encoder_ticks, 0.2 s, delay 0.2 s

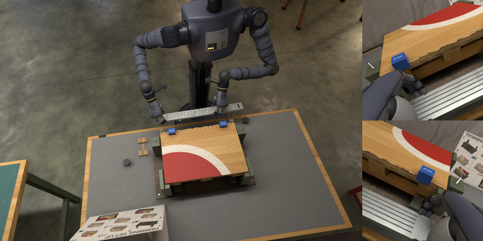R joints -54 28 30 128 56 -45 3, 265 -362 159, 4 29 -96, 99 -13 0, 44, tips 15 17 124, 23 76 125, 6 76 125, -10 42 56, -22 42 51. L joints 25 24 -84 125 -7 -82 88, 305 -50 158, -4 -29 -96, -99 12 0, 44, tips 15 -16 124, 24 -75 125, 7 -75 125, -10 -43 56, -22 -41 51. Torso joints 852. Base. Camera 1003 -406 1339, -50 10 -86, 27 96 -5
1428,2371,2394,3509,2690,1538,2080,44,15,17,124,23,76,125,6,76,125,-10,42,56,-22,42,51,2335,2318,1088,3466,1967,1111,3046,44,15,-16,124,24,-75,125,7,-75,125,-10,-43,56,-22,-41,51,852,0,0,2048

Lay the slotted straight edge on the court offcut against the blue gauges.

1481,2409,2500,3554,2744,1400,2135,29,18,52,114,22,59,121,6,60,120,-11,42,56,-22,42,51,2410,2250,1155,3494,2075,1013,2995,29,18,-47,116,22,-58,121,6,-59,120,-10,-44,55,-21,-41,51,852,0,0,2048
